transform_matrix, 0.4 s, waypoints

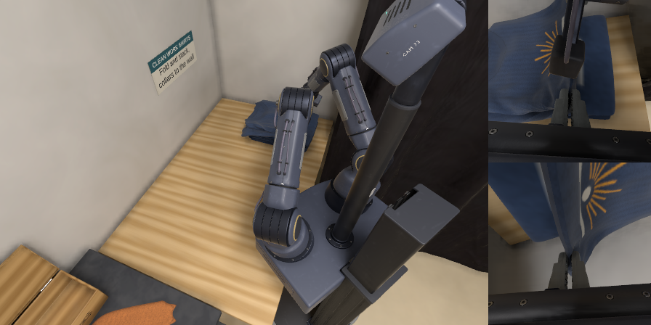R 587 -434 164, 45 -40 -80, 85 48 23, 5. L 500 -281 163, 46 -44 -77, -85 -48 -23, 4. Base. Camera -203 453 980, 58 -35 -74, -56 -83 -5
right matrix: -0.292 0.846 0.447 0.587 0.780 0.480 -0.400 -0.434 -0.553 0.232 -0.800 0.164; gripper: 0.005
left matrix: 0.268 -0.846 0.462 0.500 -0.759 -0.480 -0.440 -0.281 0.594 -0.233 -0.770 0.163; gripper: 0.004
base: 0.000 0.000 0.000

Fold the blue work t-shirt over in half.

right matrix: -0.270 0.830 0.488 0.603 0.798 0.477 -0.369 -0.424 -0.539 0.290 -0.791 0.185; gripper: 0.001
left matrix: 0.247 -0.828 0.503 0.515 -0.779 -0.479 -0.405 -0.273 0.577 -0.292 -0.763 0.185; gripper: 0.000
